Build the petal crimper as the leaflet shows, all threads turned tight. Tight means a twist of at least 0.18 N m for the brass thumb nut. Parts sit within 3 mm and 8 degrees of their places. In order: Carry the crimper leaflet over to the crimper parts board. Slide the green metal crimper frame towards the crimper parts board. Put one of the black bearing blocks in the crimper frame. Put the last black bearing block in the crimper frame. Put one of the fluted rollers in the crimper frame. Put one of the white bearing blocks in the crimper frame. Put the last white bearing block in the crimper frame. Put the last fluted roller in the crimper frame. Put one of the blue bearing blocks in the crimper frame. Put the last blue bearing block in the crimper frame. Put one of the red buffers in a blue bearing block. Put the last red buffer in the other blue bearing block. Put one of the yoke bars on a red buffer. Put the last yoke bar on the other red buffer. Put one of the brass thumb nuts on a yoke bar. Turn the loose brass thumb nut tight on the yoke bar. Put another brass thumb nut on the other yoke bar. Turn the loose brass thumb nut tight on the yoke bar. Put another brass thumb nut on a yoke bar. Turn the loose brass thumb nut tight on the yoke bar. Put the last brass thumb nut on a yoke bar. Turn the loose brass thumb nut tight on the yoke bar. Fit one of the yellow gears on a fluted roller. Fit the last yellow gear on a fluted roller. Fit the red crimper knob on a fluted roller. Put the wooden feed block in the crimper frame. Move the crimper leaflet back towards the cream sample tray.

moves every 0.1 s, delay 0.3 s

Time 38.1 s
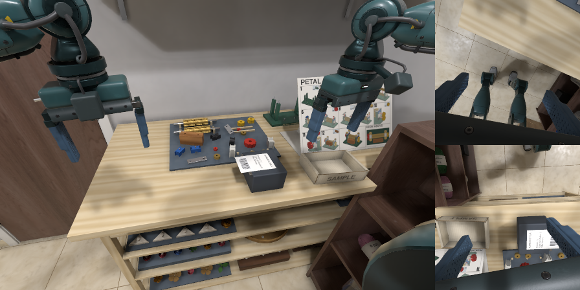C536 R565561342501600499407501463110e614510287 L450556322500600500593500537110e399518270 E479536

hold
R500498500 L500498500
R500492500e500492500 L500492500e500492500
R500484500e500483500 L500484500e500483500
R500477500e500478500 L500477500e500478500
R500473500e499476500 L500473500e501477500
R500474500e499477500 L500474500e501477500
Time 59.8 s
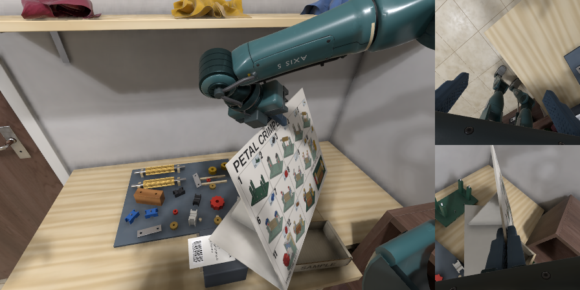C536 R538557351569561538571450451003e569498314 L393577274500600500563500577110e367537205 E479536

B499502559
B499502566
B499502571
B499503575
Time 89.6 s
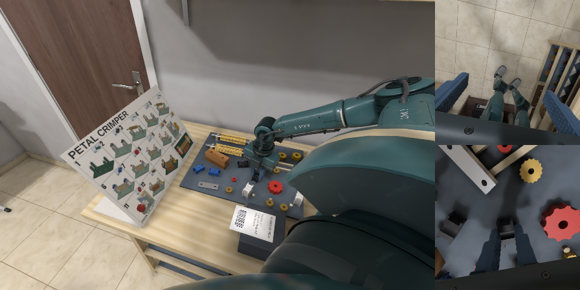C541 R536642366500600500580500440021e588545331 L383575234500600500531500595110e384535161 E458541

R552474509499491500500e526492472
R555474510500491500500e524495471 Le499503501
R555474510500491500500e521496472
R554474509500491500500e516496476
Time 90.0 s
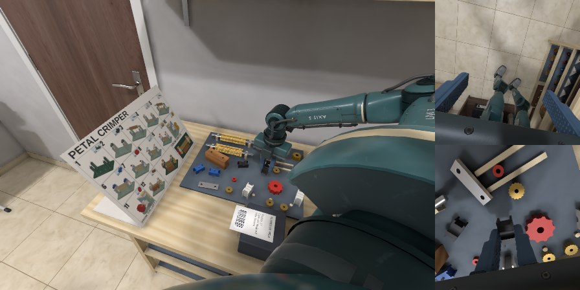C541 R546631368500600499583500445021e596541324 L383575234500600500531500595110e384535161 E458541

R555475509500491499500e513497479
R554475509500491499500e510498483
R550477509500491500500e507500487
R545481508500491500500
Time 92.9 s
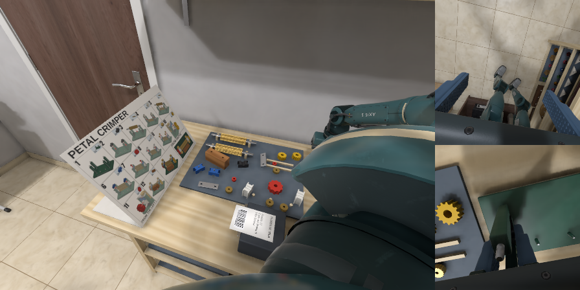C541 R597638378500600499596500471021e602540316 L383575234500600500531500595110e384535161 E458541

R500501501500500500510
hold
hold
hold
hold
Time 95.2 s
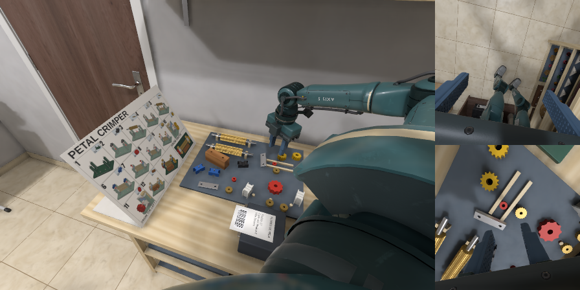C541 R553621381500600500552500415040e595541324 L383575234500600500531500595110e384535161 E458541

R466515503500517500500
R482515501500507500500
R494510500
R499504500
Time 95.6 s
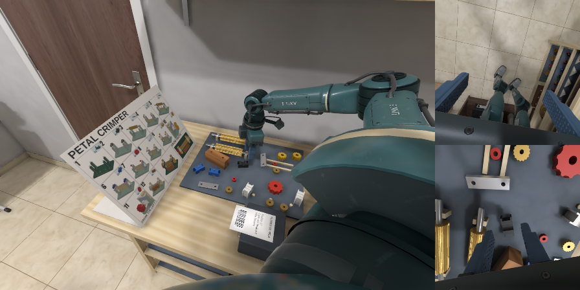C541 R529628382500600500513500401040e581545335 L383575234500600500531500595110e384535161 E458541

hold
R500500500
R500501500
R501507501
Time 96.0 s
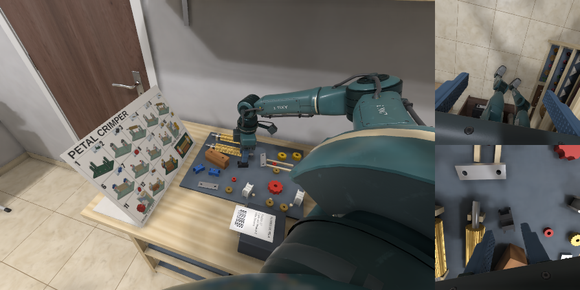C541 R524632383500600500507500400040e577547338 L383575234500600500531500595110e384535161 E458541

R501514501e495501503
R501516500
R500514501500500500500
R501514500
R500513500
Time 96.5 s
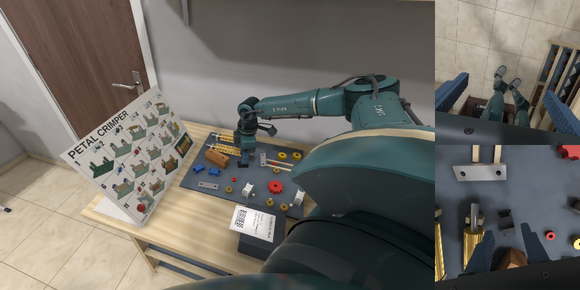C541 R525634383500600500507500400040e576547339 L383575234500600500531500595110e384535161 E458541

R500508500
hold
hold
R500499500500500500460
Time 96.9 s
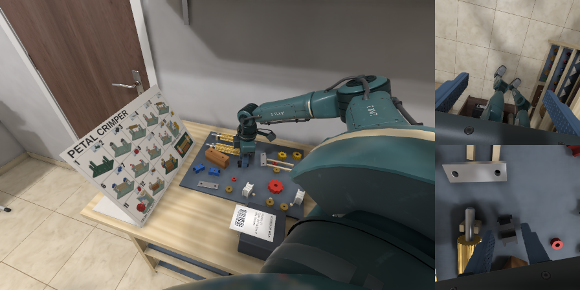C541 R525641383500600500507500400040e574548339 L383574234500600500531500595110e384535161 E458541

hold
hold
hold
hold
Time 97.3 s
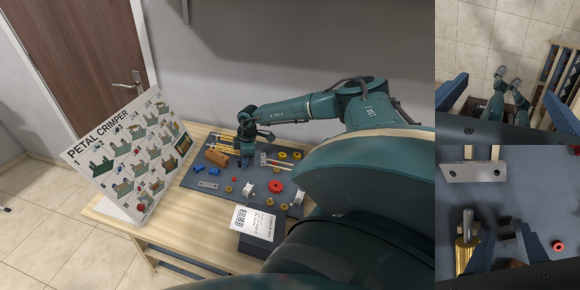C541 R525641383500600500507500400036e573549339 L383574234500600500531500595110e384535161 E458541

hold
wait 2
R500486500
R503471500
R520464497500494500500
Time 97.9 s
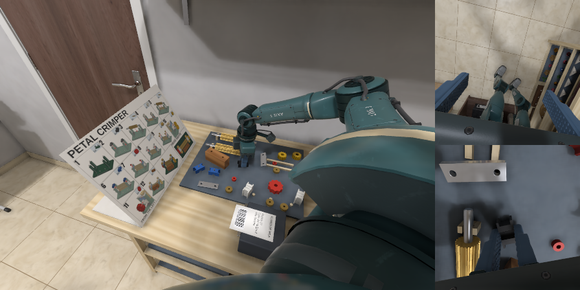C541 R525641383500600500507500400021e573549339 L383574234500600500531500595110e384535161 E458541

R539466494500487500500
R552472492499483500500
R558478491499481500500
R560480490500480500500
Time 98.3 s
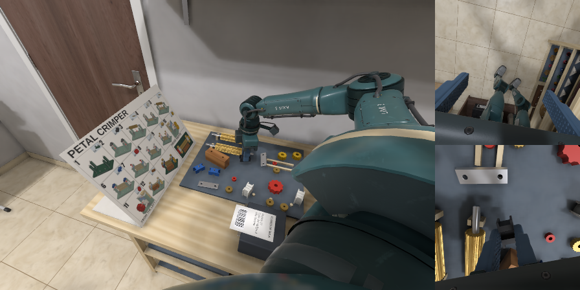C541 R526633383500600500508500400021e579545337 L383574234500600500531500595110e384535161 E458541

R561480490500480499500
R561480490500480499500
R561481491499480500500
R561483491500480500500
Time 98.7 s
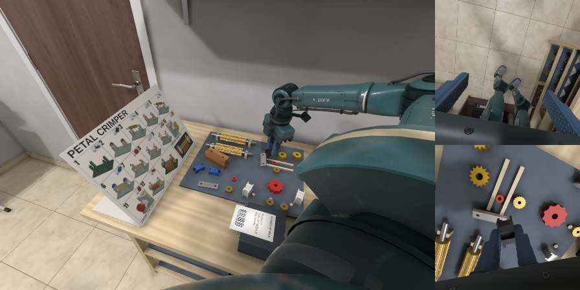C541 R552621379500600500537500407021e596541323 L383574234500600500531500595110e384535161 E458541

R561485490500480500500e517498470
R562488490500479499500e514501472
R563493490500479499500
R564497490500479499500
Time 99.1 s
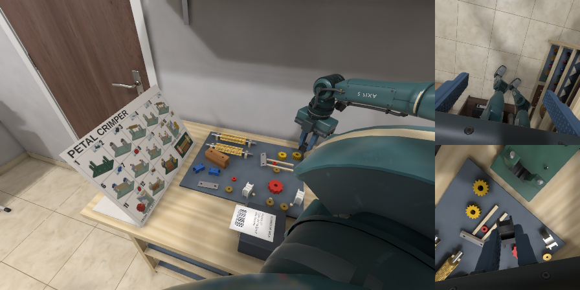C541 R578612375500600499562500422021e607538308 L383574234500600500531500595110e384535161 E458541

R563499491500479500500
R559500491500479500500e503502493
R554501492500481499500e502506496
R539506494500486499500e500505499
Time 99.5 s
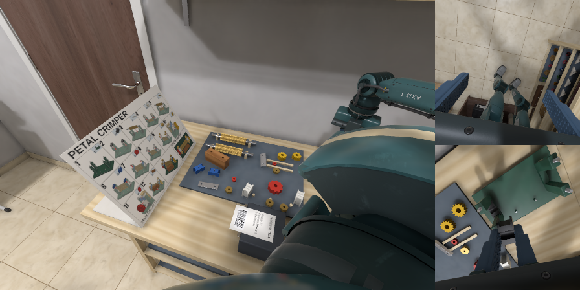C541 R606609371500600499583499444021e612538298 L383575234500600500531500595110e384535161 E458541

R522510497500492499500
R509508499
hold
hold
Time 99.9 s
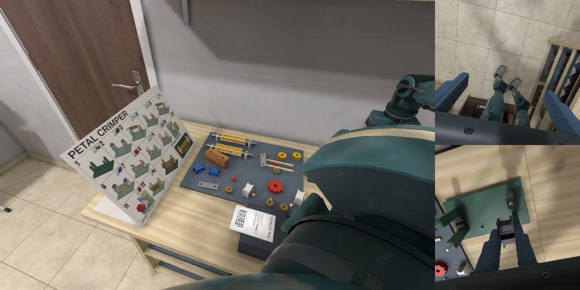C541 R628610367500600499595499467021e612540296 L383575234500600500531500595110e384535161 E458541

hold
R499508501500500501500
R499516501501499501500
R500515501
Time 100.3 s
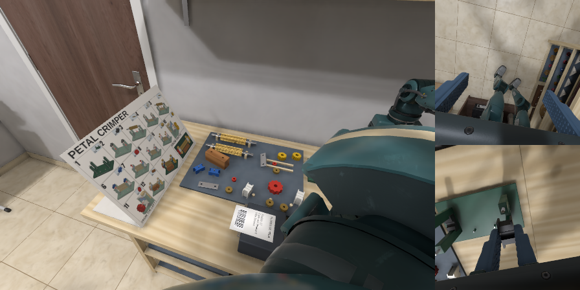C541 R630612367501600499595498470021e612540297 L383575234500600500531500595110e384535161 E458541

R500511501
R500511500
R501514500
R501518500
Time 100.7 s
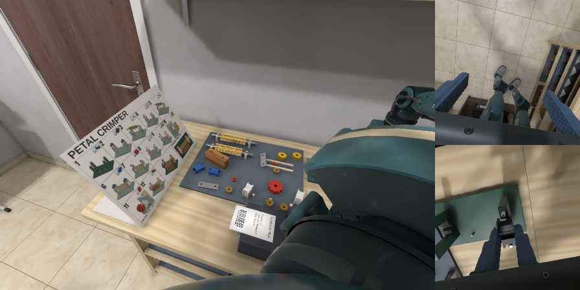C541 R630618367500600500596500471021e612541297 L383575234500600500531500595110e384535161 E458541

R501522500
R501523500
R501523500e496509507
R501522500e496509507
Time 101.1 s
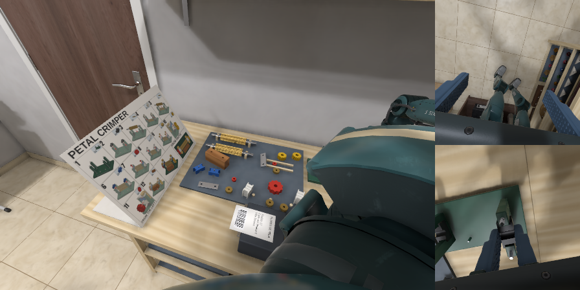C541 R631624367500600500596500471021e611542300 L383575234500600500531500595110e384535161 E458541

R501520500e496507508
R501515500e497506507
R501509500
R501505500
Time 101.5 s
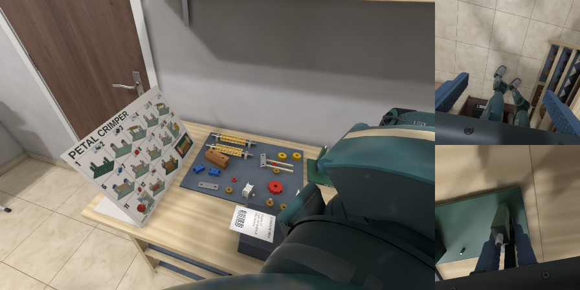C541 R631634367500600500596500471021e609546303 L383575234500600500531500595110e384535161 E458541

hold
hold
R501501500500500500510
hold
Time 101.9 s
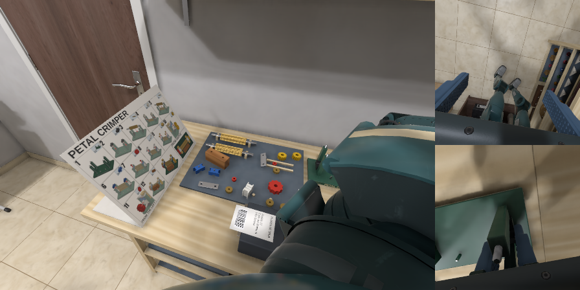C541 R631637367500600500596500471021e608547305 L383575234500600500531500595110e384535161 E458541

hold
hold
hold
hold
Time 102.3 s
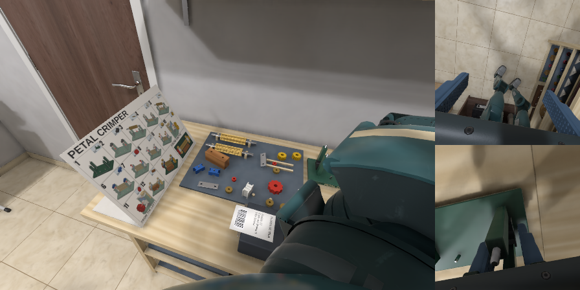C541 R631638367500600500596500471031e608547305 L383575234500600500531500595110e384535161 E458541

R499487500500500500523
R497471500500501500500
R493457501500502500500
R487450503500504500500e508486486
R472456508499511500500e505489490
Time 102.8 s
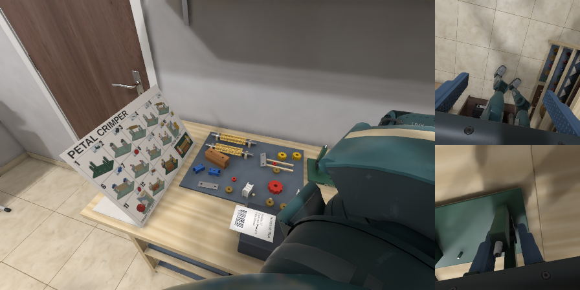C541 R630634367500600500596500471035e609546304 L383575234500600500531500595110e384535161 E458541

R457468513499518501500e501493499
R446484516500521501500
R441495517500523500500
R440501517499524500500
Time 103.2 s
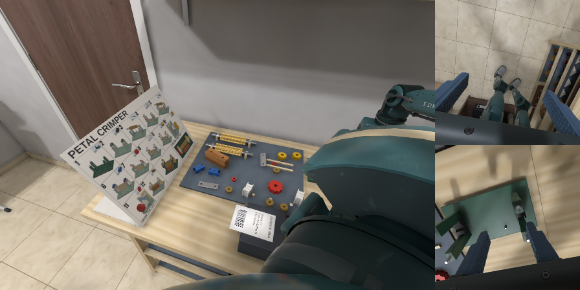C541 R622615370500600500591499459054e611540298 L383575234500600500531500595110e384535161 E458541

R440503517500524500500
R440505517500524500500e487504526
R441507517500524501500e483506529
R441510517500524501500e479505531
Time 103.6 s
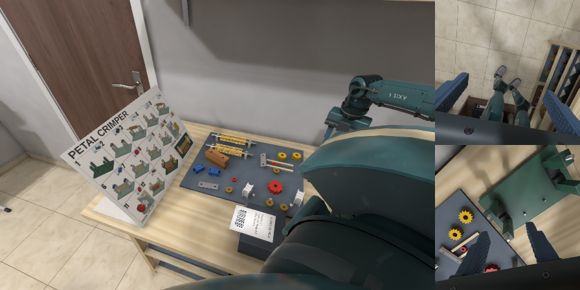C541 R597613377500600499573499431054e609539304 L383575234500600500531500595110e384535161 E458541

R441512517500523500500
R442512517500523500500
R442512516500523500500
R441513516500524500500
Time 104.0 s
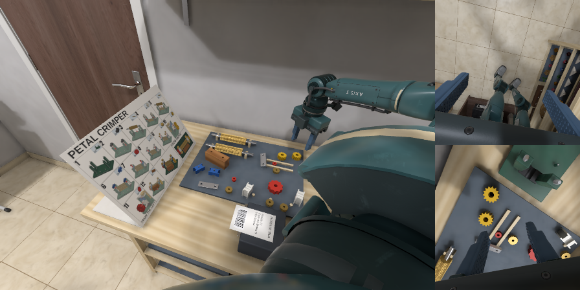C541 R574616383500600500548500412054e602540316 L383575234500600500531500595110e384535161 E458541

R441513517500524500500
R442512517500523500500
R443512516500523500500e454506527
R445512515500523500500 Le500499501
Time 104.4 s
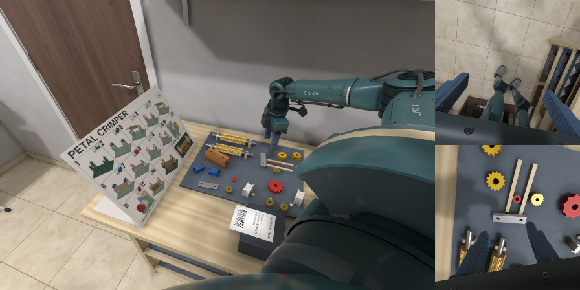C541 R546622391501600500511499401054e588542331 L383575234500600500531500595110e384535161 E458541

R451511514501521500500
R467515508500513501500
R484517504500506501500
R494510502
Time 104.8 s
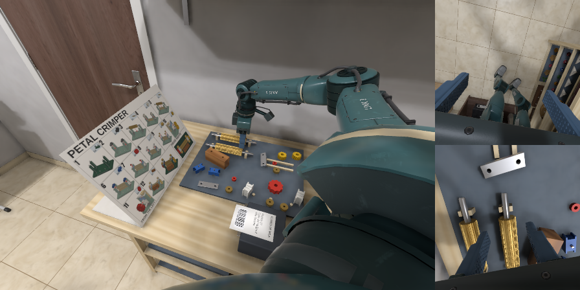C541 R522627398501600499478499403054e568545342 L383575234500600500531500595110e384535161 E458541

hold
R500500500
hold
R501501500
